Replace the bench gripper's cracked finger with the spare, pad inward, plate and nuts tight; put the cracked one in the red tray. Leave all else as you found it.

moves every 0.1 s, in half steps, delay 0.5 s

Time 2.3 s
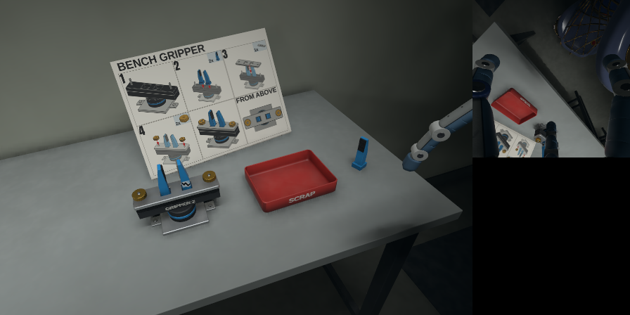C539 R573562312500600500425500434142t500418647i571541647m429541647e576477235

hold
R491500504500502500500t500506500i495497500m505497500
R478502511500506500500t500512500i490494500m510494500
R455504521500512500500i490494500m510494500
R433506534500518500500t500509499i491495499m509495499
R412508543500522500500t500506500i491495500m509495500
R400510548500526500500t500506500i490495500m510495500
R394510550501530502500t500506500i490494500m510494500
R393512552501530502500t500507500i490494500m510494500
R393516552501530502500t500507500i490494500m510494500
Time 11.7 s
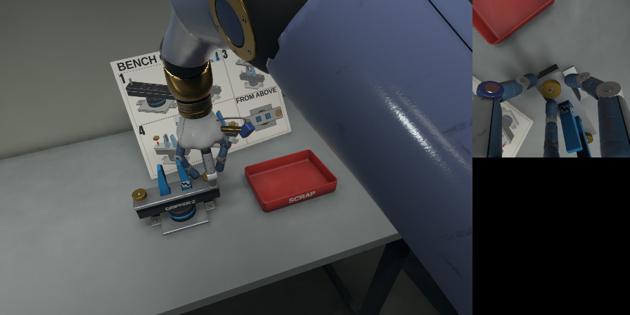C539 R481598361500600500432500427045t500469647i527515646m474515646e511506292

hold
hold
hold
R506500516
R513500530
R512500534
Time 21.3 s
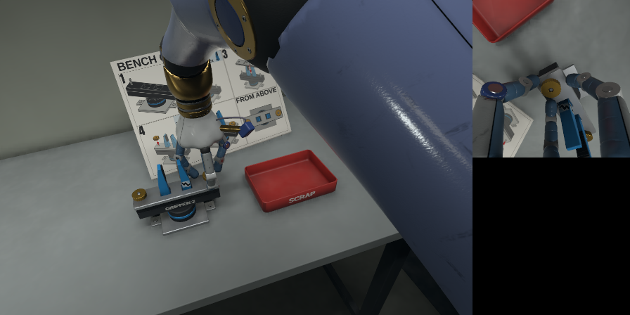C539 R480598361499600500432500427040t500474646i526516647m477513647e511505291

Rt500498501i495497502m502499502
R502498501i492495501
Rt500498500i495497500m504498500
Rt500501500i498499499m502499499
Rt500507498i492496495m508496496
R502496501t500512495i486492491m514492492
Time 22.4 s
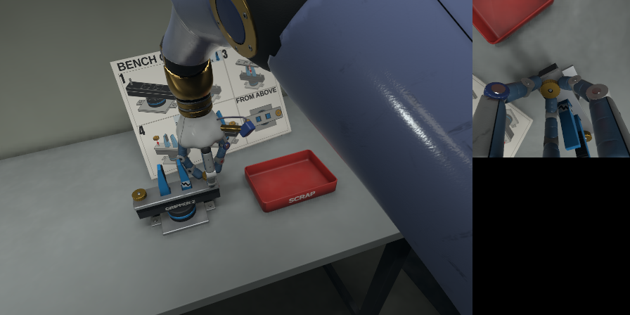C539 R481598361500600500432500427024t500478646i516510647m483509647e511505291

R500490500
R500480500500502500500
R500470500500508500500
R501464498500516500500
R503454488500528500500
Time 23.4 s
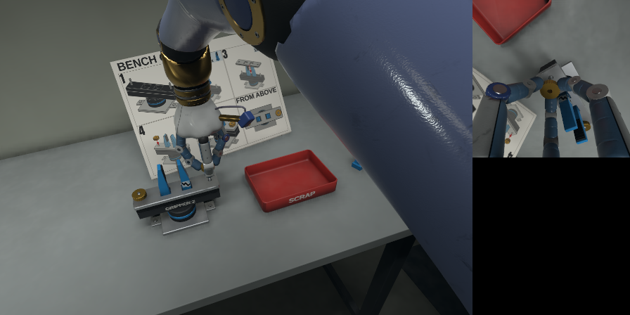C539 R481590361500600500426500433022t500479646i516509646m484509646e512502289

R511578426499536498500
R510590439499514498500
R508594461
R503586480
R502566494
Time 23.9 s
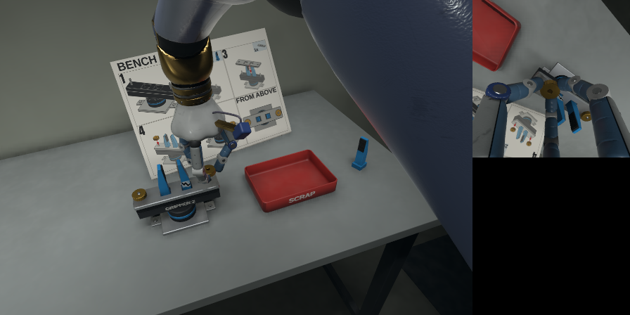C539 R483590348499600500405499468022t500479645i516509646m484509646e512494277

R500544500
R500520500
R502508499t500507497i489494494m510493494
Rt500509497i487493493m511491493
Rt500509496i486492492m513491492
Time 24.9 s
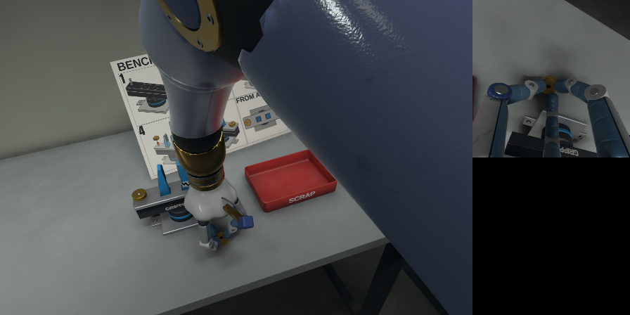C539 R485616336500600500402500479013t500483644i511506644m489507644e506500279

hold
hold
hold
hold
R500500500
hold
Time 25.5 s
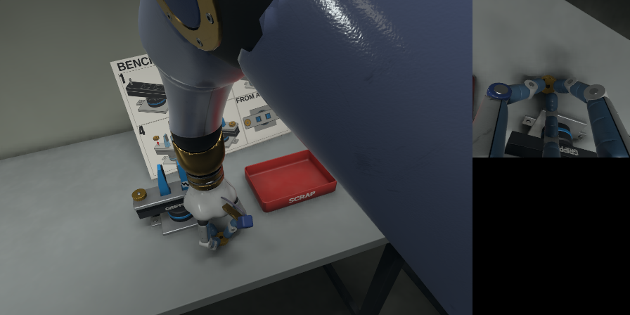C539 R484616336500600500402500479013t500482644i511506644m489507644e507500279

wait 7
Rt500507497i491495494m509495494
Rt500498500i502502499m498501499
Rt500490502i512508502m488507502
Rt500488503i515509503m485508503
Rt500489502
Rt500496500i507504501m493504501
Rt500499500m498501500
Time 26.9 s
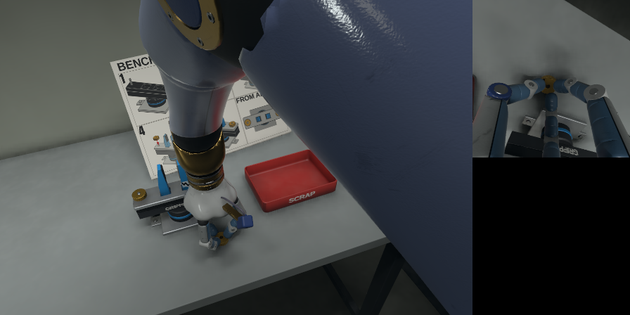C539 R484616336500600500402500479014t500482644i511506644m488507644e507500279

hold
R502496501
R502494501
hold
R500498500
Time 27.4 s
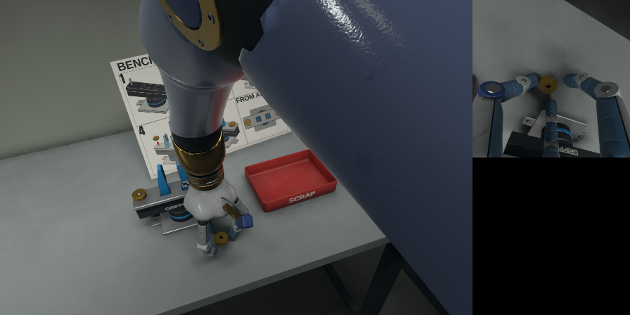C539 R484616336500600500402500479043t500470646i526515647m474515647e507500279

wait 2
R498482499
R496466499500504500500
R488454497502520501500
R480452497500542500500
R474454497500568500500
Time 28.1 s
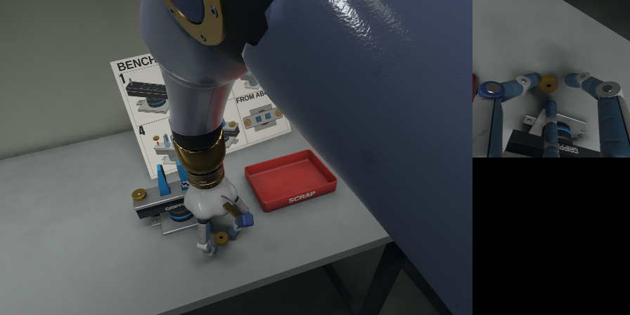C539 R485615336500600500402500479044t500470647i526515646m474515647e507499279

R470460496500588500500
R466466495500596500500
R462470494500598500500e467514468
R460474494500598500500e465518470
R458474493500598500500e468520473
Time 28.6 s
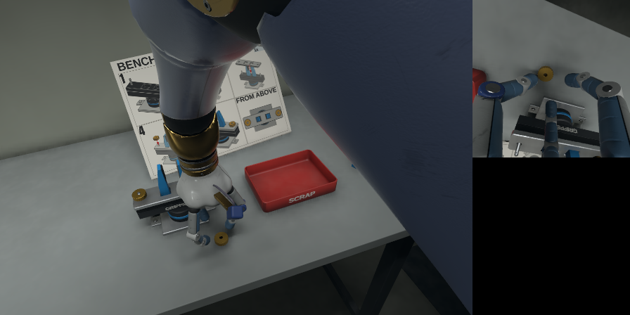C539 R482605336500600500400500501044t500470647i526515646m474515647e507496273

R458474493499596502500e471520476
R458474493500598500500
R458476495500596500500
R457476497500596500500
R458476501500598500500
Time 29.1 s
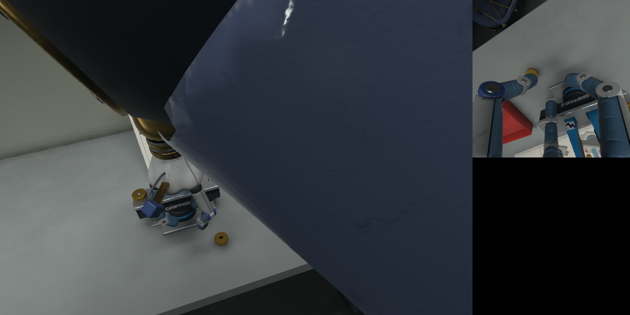C539 R472597334500600500437500578044t500470647i526515646m474515647e499499266

R457476505502598501500
R460478512502598501500e471536501
R462480519499598502500e472540511
R466484528499598502500e479542525
R471488538500598500500e486544538
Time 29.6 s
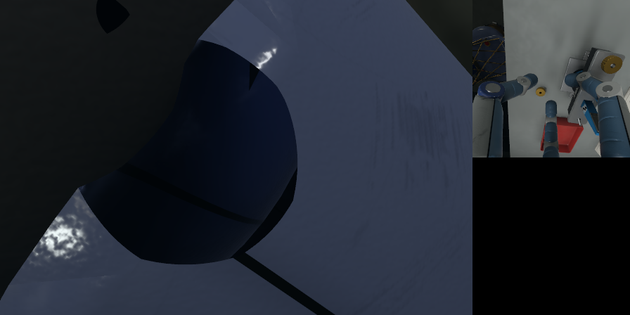C539 R461590333500600500521500598044t500470647i526515646m474515647e492506261

R480494544502598501500e488544544
R483500547501592502500e493542548
R486512546499568502500
R487526542499538502500
R492546529501516502500
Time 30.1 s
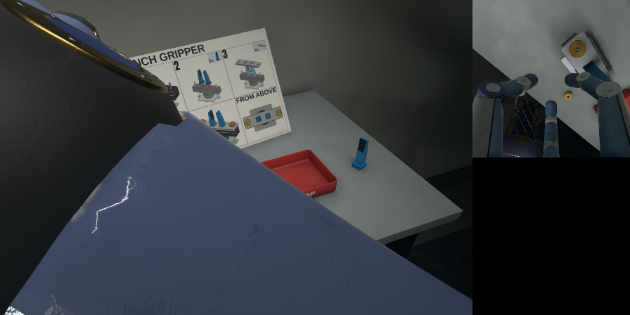C539 R450585338501600500590499543044t500470647i526515646m474515647e486517266

R496556514
R499548504
R501532502
R502516501500500500500
hold
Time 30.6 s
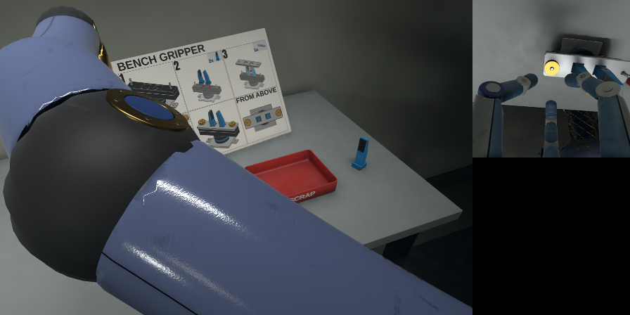C539 R446588350501600500599499485044t500470647i526515646m474515647e485527278

hold
hold
hold
hold
R500500500
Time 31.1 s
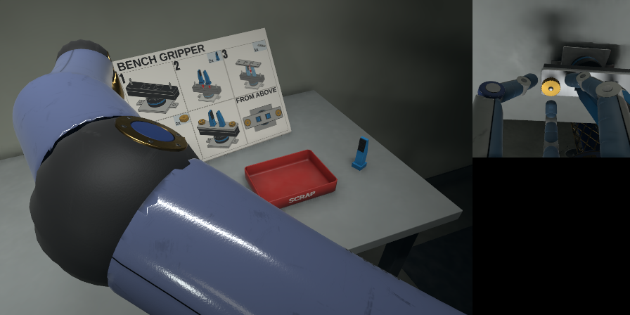C539 R446597351500600500599500484044t500470647i526515646m474515647e484530278

R500504500
R500508500
R500510500
R500508500
R500500500
Ri500500501
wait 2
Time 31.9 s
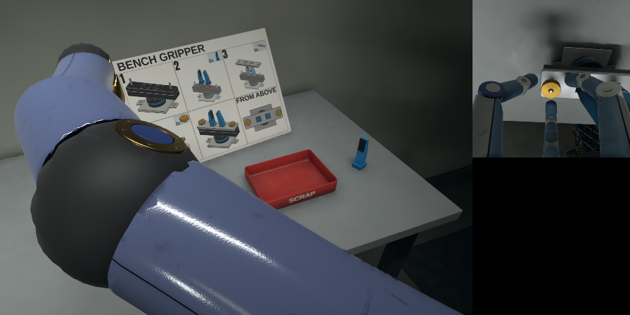C539 R446599351500600500599500484044t500470647i526515646m474515647e484531278

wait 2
R500498500500514500500t500502500i499499500m501500500
R500498500500526500500t500507500i494497500m506497500
R500498500500522500500t500509500i493496500m507496500
Rt500505498i494497498m506496498
Rt500502500i498499500m501499500
Rt500504500i496498500m504498500
Rt500505499i495497498m505497498
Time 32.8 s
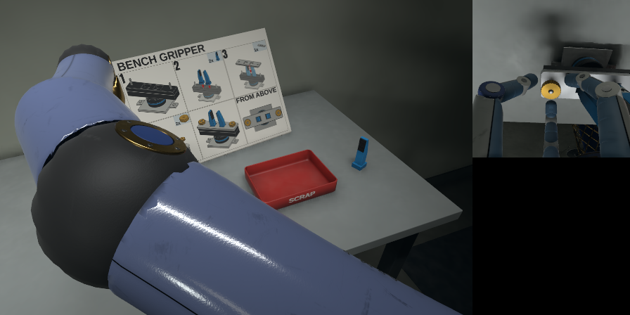C539 R446598351500600500597500477042t500471647i525514647m475515647e484531278

Rt500501500i499499500m501500500
Rt500502499i498499499m501499499
Rt500508497i491495496m508495496
Rt500514494i484491492m516491492
R502498501500496500500i484491492
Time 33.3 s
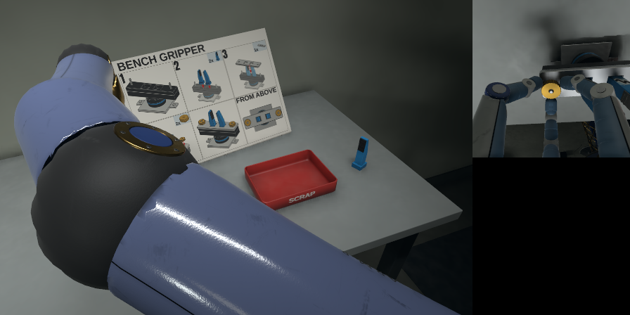C539 R446598351500600500596500471027t500479647i519511647m481511646e484531278

R502498501500480500500i485490492
R500498500500464500500t500513494m515492493
R501498498500454500500m516492492
R502498499500448500500
R502498501500430500500t500514494i484490491
R502498501500410500500t500515493i483490490m516491491e503494503
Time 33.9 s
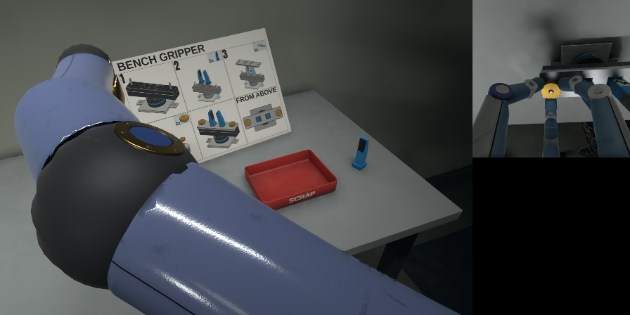C539 R446598351500600500597500477022t500481646i516510646m483509645e484531278

R500498500500398500500
R500498500500402500500t500511495i487492493m513493494
R502498501500438500500t500504498i495497498m504497498
R500498500500478500500t500499500i501500500m499500500
Rt500499500i501501500m499501500
